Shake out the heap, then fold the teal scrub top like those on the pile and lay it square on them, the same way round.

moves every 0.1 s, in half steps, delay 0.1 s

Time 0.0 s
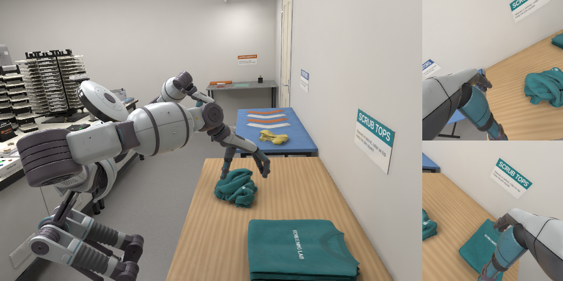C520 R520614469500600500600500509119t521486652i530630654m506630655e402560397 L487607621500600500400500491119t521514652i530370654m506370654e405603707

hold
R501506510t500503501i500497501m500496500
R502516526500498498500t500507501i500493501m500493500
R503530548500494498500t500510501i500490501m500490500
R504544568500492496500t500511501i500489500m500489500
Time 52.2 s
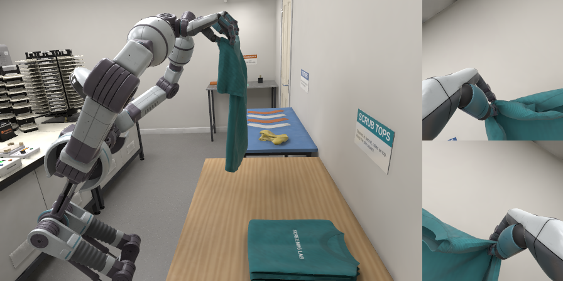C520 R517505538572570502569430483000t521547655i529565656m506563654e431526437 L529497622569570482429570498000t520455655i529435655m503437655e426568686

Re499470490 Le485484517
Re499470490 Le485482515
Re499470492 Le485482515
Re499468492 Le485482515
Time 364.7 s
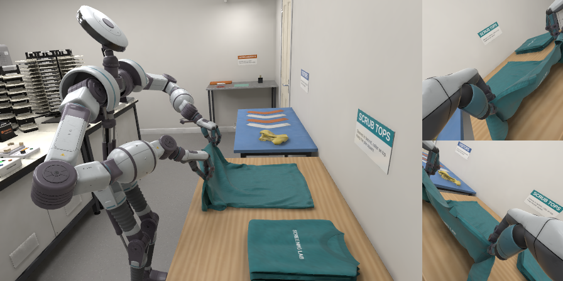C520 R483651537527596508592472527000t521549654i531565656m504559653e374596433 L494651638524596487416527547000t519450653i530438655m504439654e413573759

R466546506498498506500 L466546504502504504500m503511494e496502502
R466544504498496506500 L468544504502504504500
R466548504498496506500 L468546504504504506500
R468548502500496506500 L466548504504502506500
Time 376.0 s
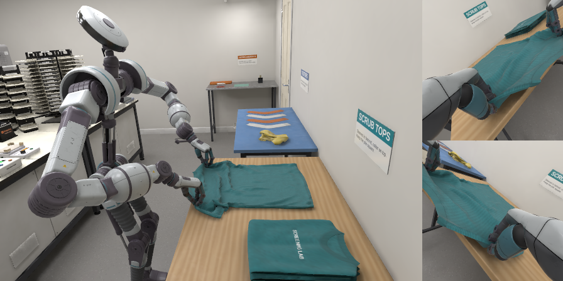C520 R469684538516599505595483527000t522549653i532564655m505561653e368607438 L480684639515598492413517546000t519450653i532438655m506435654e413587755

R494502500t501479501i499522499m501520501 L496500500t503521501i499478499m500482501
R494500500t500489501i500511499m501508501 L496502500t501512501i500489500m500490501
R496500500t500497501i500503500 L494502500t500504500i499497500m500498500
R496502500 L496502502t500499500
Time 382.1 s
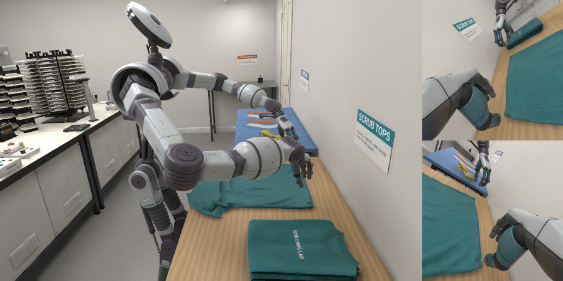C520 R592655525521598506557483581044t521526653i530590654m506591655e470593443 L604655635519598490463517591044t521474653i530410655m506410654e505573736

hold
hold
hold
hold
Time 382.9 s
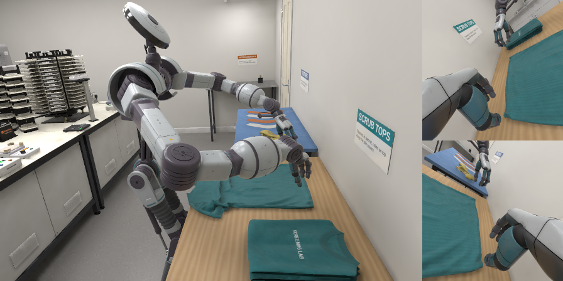C520 R591654525522597506557482581044t521526653i530590654m506591655e469592443 L603654635520598490463517591044t521474653i530410655m506410654e504573736

R517532491502494504500 L517532491500506504500
R527554486502490506500 L525554486499510508500
R535568482503486508500 L533568482497514508500
R537576482503484510500 L535576482497516510500
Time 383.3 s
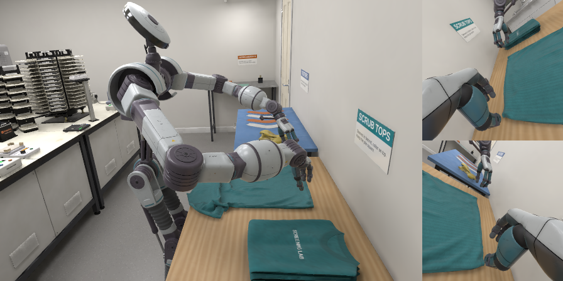C520 R593660524519598508554483583044t521526653i530590654m506591655e472595446 L606660634516598489466516592044t521474653i530410655m506410654e507577732

R535576482503486508500 L533576484499514508500e536552438
R525566488500490504500 L525564488500508506500e527538450
R512554493500496502500 L512554493500504502500e514530467
R502550498 L502550498
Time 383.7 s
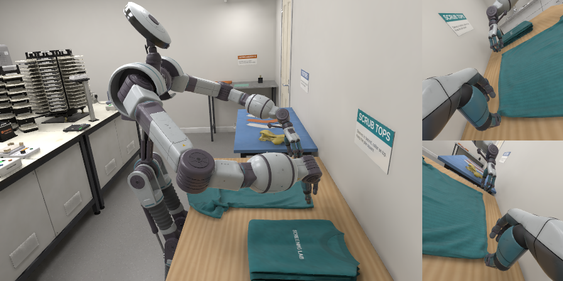C520 R600675520512599512546484587044t521526653i530590654m506591655e479603456 L612675630509599486474516595044t521474653i530410655m506410654e514588721

R500548498 L500548500
R500538500 L500540498
R502528500 L502528498
R502516500 L502514500
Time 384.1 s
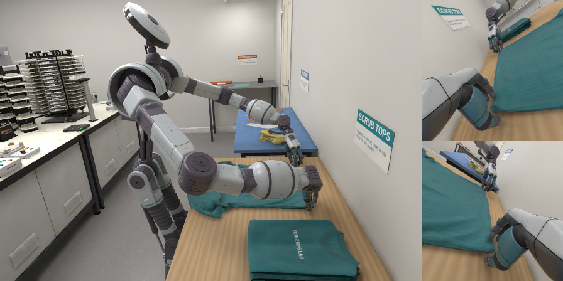C520 R600684520512599512546484587044t521526653i530590654m506591655e480608459 L612684630509599486474516595044t521474653i530410655m506410654e515594717

L500508500
hold
Rt500499500
Rt500498500 Lt501502501
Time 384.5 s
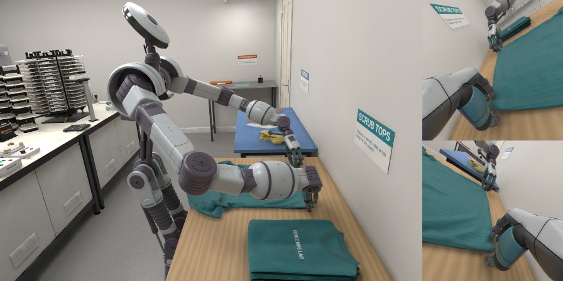C520 R600684520512599511546485587043t521527653i530590654m506591655e481608460 L612685630509599486474516595043t521473653i530410655m506410654e515594716

hold
Rt500501500i500499500m500498499 Lt501499501i500502500m500502500
R502514500t500503500i500496500m500494499 L502510498t501495500i500505500m500505500
R502516502m500495500
Ri500496500m500496500 Lt501495500i500505500m500505500
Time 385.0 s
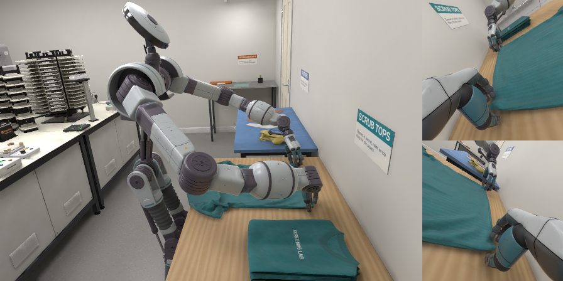C520 R600685520511599510546486587041t521527653i530589654m506589654e481608460 L612685630509599487474515595040t521472653i530412655m506412654e515594716

Rt501503500i500496500m500496500 L504510494t501495500i500505500m500505500
R504516504t501503501i500496500m500495500 Li500505500m500505500
Ri500496500 Lt501494500i500505500m500505500
R504516506t501504500i500496500m500496500 Lt501494500i500505500m500505500
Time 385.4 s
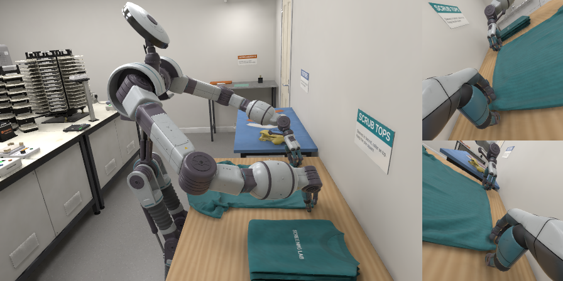C520 R600685520511599510547486587035t521528653i530583654m506583654e481608460 L612685630509599487474515595032t520470653i530418655m506418654e515594716

Rt501505500i500496500m500495500 L502510494t501494500i500505500m500505500
Rt501506500i500496500 Lt501494500i500505500m500505500
R506516506i500496500m500495500 L502510494t501494500i500505500m500505500
Rt501507500i500496500m500495500e500504504 L502510494t501493500i500505500m500505500
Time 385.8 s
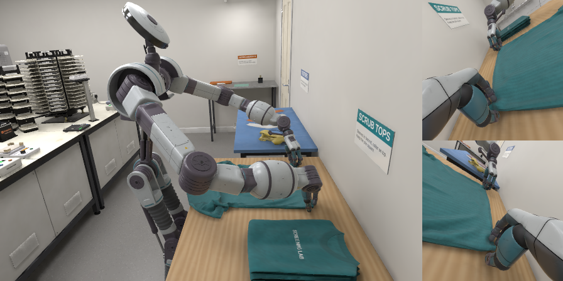C520 R600685520511599510547486587029t521528653i530579654m506577654e481608460 L612685630509599487474515595021t520466654i530424655m506424655e515594716

R503516508t501508500i500495500m500495500 Lt501493500i500505500m500505500
Rt501508500i500495500m500495500 L504510494t501493500i500506500m500505500
R502516506t501508500i500495500m500495500 Lt501493500i500506500m500505500
Rt501508499i500495500m500495500 L502508494t501493500i500506500m500505500
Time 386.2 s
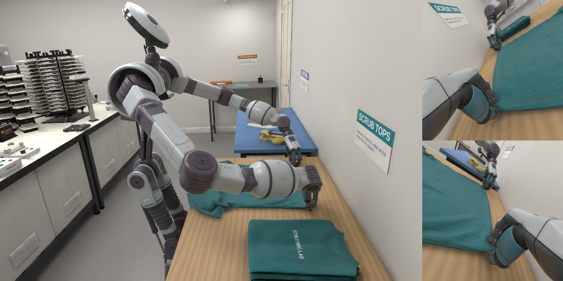C520 R600684521511599510547486587020t520532654i530573655m506571654e482607460 L612685629509599487474515595009t521460654i530430655m506430655e515594716

R502516506t501508499i500495500m500495500 Lt500493500i500506500m500505500
Rt501508500i500495500m500495500 L502508494t500493499i500506499m500505500
Rt501506500i500495500m500495500 Lt500492499m500505500
R502514504t501506500i500494500m500495500 Lt500491499
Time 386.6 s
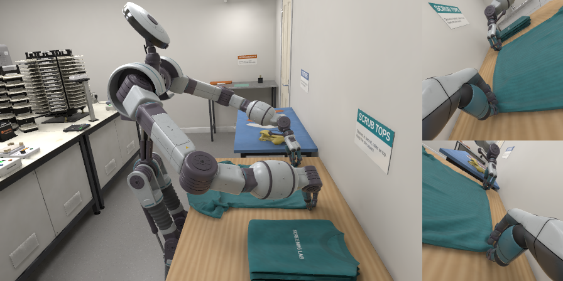C520 R600685521512599510546485587007t520539653i530568655m506565655e482607460 L612686629509599487474515595000t521454654i530435655m506436655e515595715

Rt501507500i500494500 Lt501488496i499508497m500502498
Rt501507500i500495499 Lt503475491i499518493m500507496
Rt501507500 Lt505463483i498526488m501512493
Rt501509499 Lt506460481i498528487m501513493
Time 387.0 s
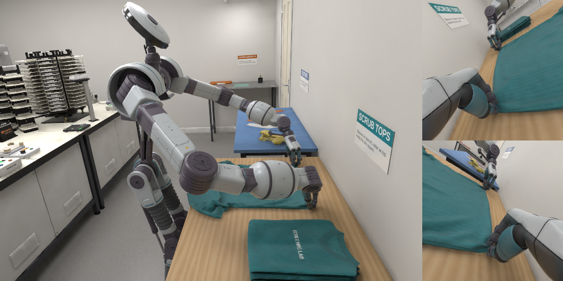C520 R601685521512599511546485587000t521544654i530563655m506561655e482607460 L612686629509599486474516595000t520452654i530436655m506438654e515595715

Rt501509499
R500512502t502515495i499490496m500496498 L502504498t506461482
R504508502t503528489i498481492m501492496 L504500500
R506502500t505540481i498472487m501488493 L508492501m503510494
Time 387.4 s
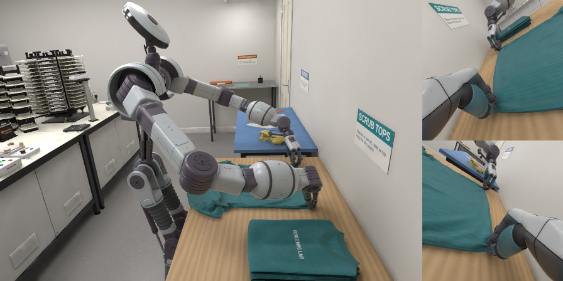C520 R601685521512599511546485587000t521547655i530564655m506560655e481607460 L612686629509599486474516595000t519451654i530437655m504440654e515595715

R512490497t506538482 L512484503
R514482493 L516480503
R520486493 L520488503
R522500493i499478489m503492495 L526500502e517498479
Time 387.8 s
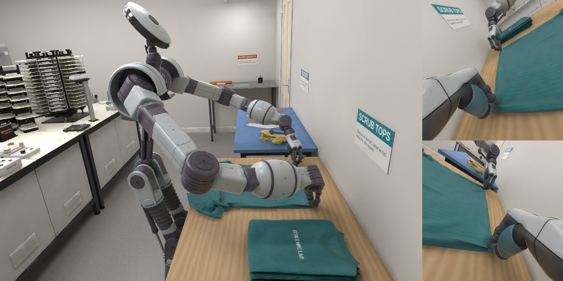C520 R603683520512599511546484587000t518552653i529559654m504557653e483607460 L615683629510599486474516595000t519450654i530437655m506439654e516594715

R528506494 L528508500
R529506492m502491495 L530506502
R524502494 L524502500
R514502495 L516502501
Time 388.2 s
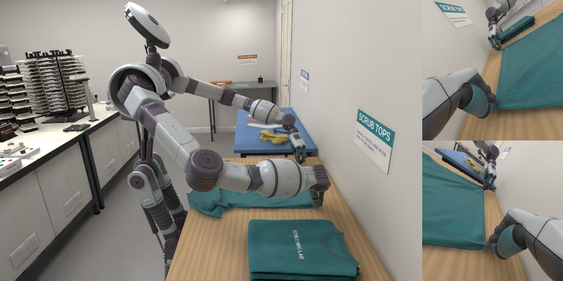C520 R608682519512599512546484587000t519552653i530560654m507559654e487607464 L620682629509599486474516595000t519450654i530437655m506439654e519594711

Rt503499501i500505501m502506501
R500504500t503498501i501505501m502506502
Ri501505501m501506502
Rt502502498i501499499m500502500
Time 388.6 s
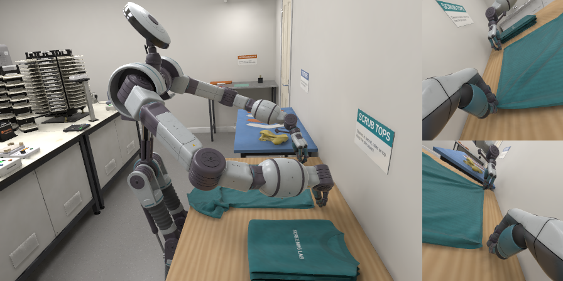C520 R610682518512599512546484587000t519552653i530563655m505562654e488607466 L622682629509599486474516595000t519450654i530437655m506439654e520594709

Rm500500499
Rt501502499i500498499
L500502500m501512494
R498504500t501502500 L500504500
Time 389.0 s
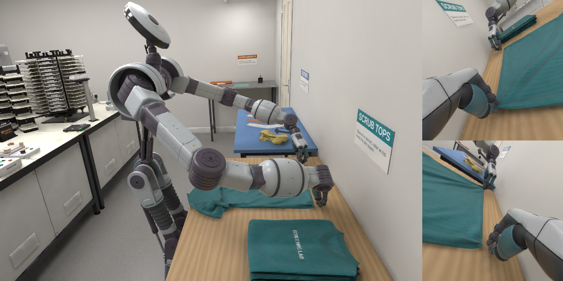C520 R610682518512599511546484587000t520551652i531564654m506564654e488607466 L622682629509599486474516595000t519450654i530437655m506439654e520594709

Rm500499500
hold
hold
R500502500
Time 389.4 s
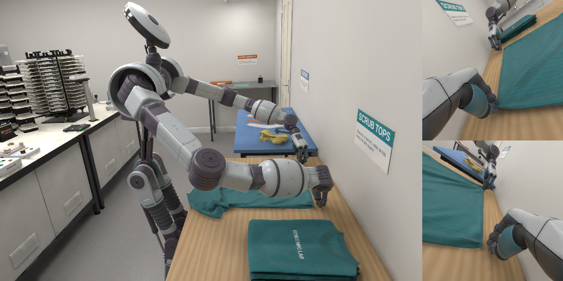C520 R610683518512599511546484587000t520551653i531564655m506564654e488607466 L622683629509599486474516595000t520450654i530437655m507439654e520595709

hold
R498500502498500502500t501495501i500505501m500506501
R496494502t501483501i501520502m500514501
R496488502498500502500t501476501i501522501m500527501
R494486502496500504500t500478500i499522500m500521500
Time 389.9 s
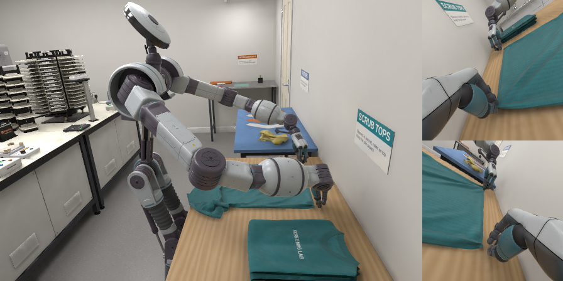C520 R610682519511599510546485587011t521542653i531575656m505572655e488607465 L622683629509599486474516595000t520450654i530437655m507439654e520595709

R494484502496500504500t501487499i498512498m500515499
R494482502496500504500t501494500
R494484502496500504500m500502500
R494484502496500504500
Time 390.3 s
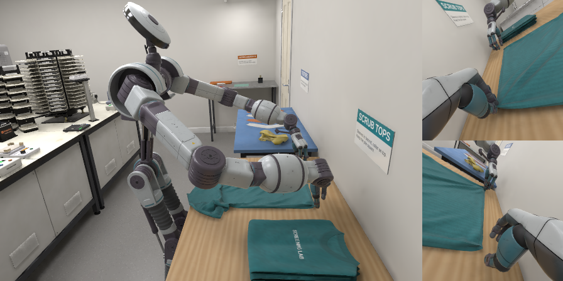C520 R608678519509599507547489588046t521525653i530591654m505591654e488604464 L622683629509599486474516595000t520450654i530437655m507439654e520595709

R490490503496500506500e503482492
R486496507498500506500e503484492
R485500509498500506500e500490494
R483504509496500506500
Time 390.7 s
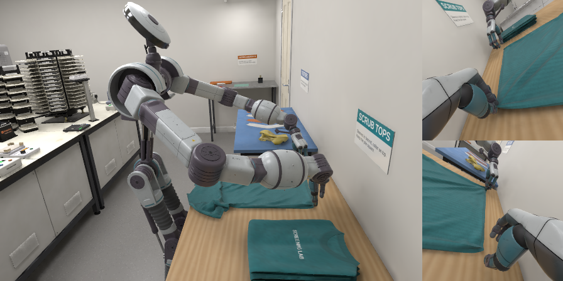C520 R606676520506600505547493588047t521524654i530592654m505591655e489601462 L622683629509599486474516595000t520450654i530437655m507439654e520594709

R484504507496500506500
R484500507498500506500
R486502505498500506500
R490504505
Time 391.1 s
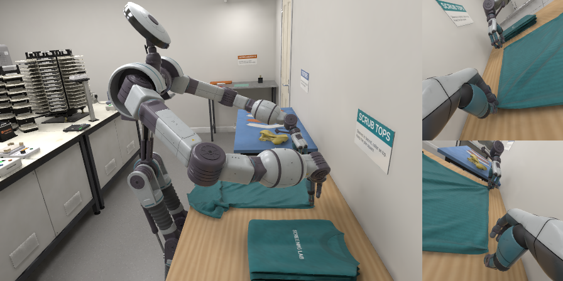C520 R603677521502600502547497588047t521524654i530592654m505591655e488600461 L622683629509599486474516595000t520450654i530437655m507439654e520594709

hold
hold
R500500500
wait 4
R500498500
hold
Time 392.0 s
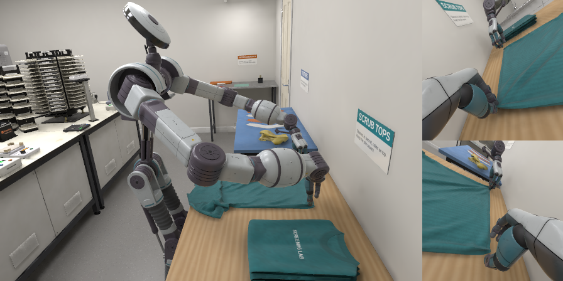C520 R602677521501600502547498588047t521524654i530592654m505591655e488600461 L622683629509599486474516595000t520450654i530437655m507439654e520595709

hold
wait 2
R500502500
R500508500
R500514500
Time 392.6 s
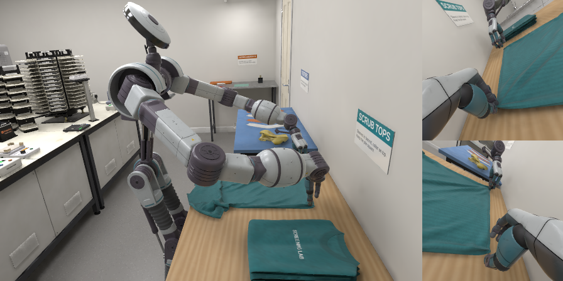C520 R602677521501600502547498588047t521524654i530592654m505591655e488600460 L622683629509599486474516595000t520450654i530437655m507439654e520595709

R500522502
R500528500
R498532500
R498532500
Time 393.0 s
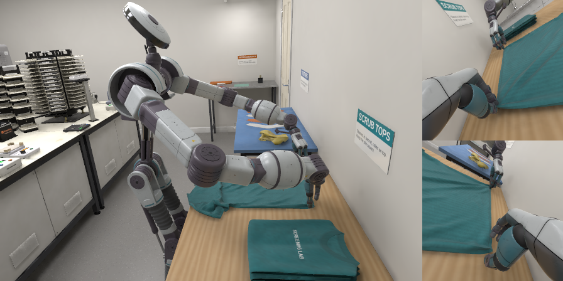C520 R602681522501600502547498588047t521524654i530592654m505591655e488602462 L622683629509599486474516595000t520450654i530437655m507439654e520595709

R498526502 L500500500
R498520502
hold
Rt500501500
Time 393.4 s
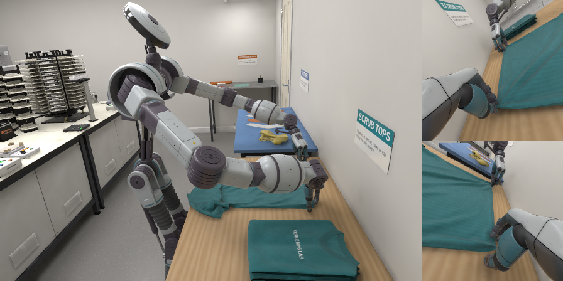C520 R602685522501600502548498588047t522524654i530591654m505591655e488604463 L622683629509599486474516595000t520450654i530437655m507439654e520595709

Ri500500501
hold
hold
Rt500503499i500499500m500499500
R498510502t500506500i500495500m500495500
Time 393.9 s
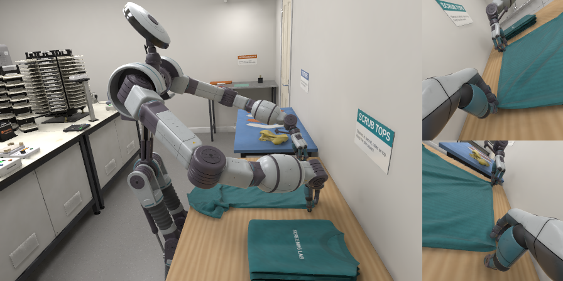C520 R601685522501600502548498588047t521524654i530591655m505591655e488604464 L622683629509599486474516595000t520450654i530437655m507439654e520595709

R498510504i500494500
R496508504t500505500m500495500
R496510504t501506500i500494500m500495500
Rt501506500i500494500m500495500
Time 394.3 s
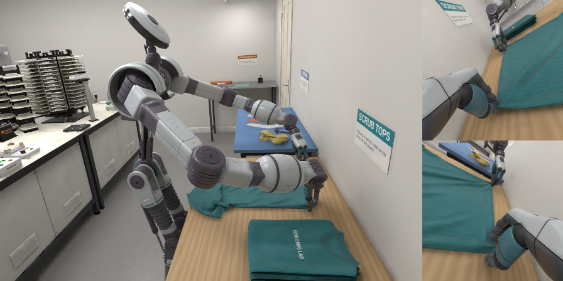C520 R601685522501600502548498588039t520527654i529586655m505586655e488604463 L622683629509599486474516595000t520450654i530437655m507439654e520595709

R496510504t501506500i500494500m500495500
Rt501507500i500493500m500494500
R496510502t501507500i500493500m500494500
R496510502t501507500i500493500m500494500
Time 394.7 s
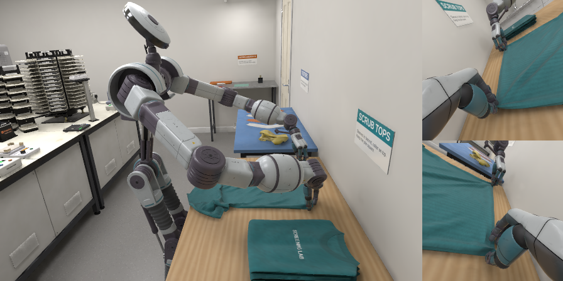C520 R601685523501600502547498588028t520531654i529580655m505579655e488604463 L622683629509599486474516595000t520450654i530437655m507439654e520595709

R496510502t501507499i501493499m500494499
R496510502t501508499i501492499m500494499
R496510502i500493499m500495500
R496510502t500506500i500495500m500496500
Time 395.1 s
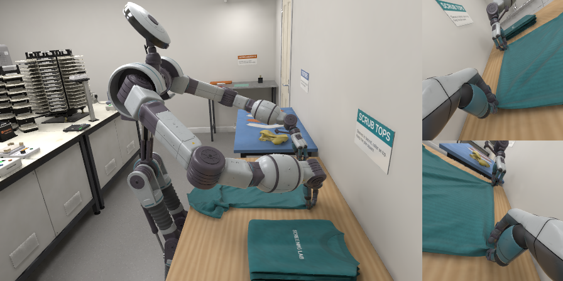C520 R600685523501600502548498588013t521539653i530571655m505572654e488604463 L622683629509599486474516595000t520450654i530437655m507439654e520595709

R496510502t500505500i500495500m500496500
Rt500505500i500495500m500495500
R496510502t500506500i500494500m500495500
Rt500506500i500499500m500495500
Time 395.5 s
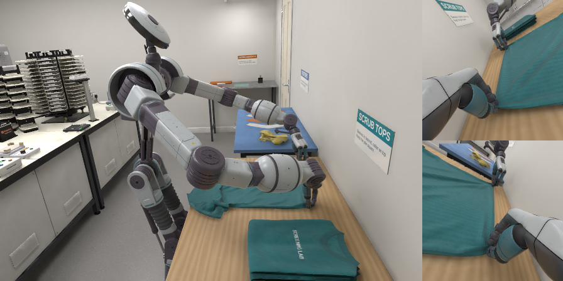C520 R600685524501600502548498588002t521544653i530566655m505567654e488604463 L622683629509599486474516595000t520450654i530437655m507439654e520595709

Rt500506500m500495500
R498510498t500507499m500496500
Rt500508499
Rt500506499i500498499m501498499
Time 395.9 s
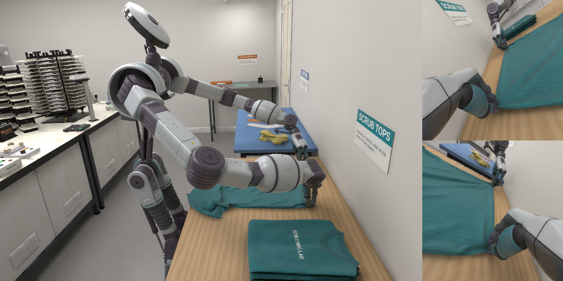C520 R600685524501600502548498588000t521548654i530567655m505563655e487604463 L622683629509599486474516595000t520450654i530437655m507439654e520595709

Rt501517494i499489496m501494497
Rt503530488i499480492m501489495
Rt505539481i498473488m501486492
R500504498
R502498498
R506488498m503491495e506486498 L502498498
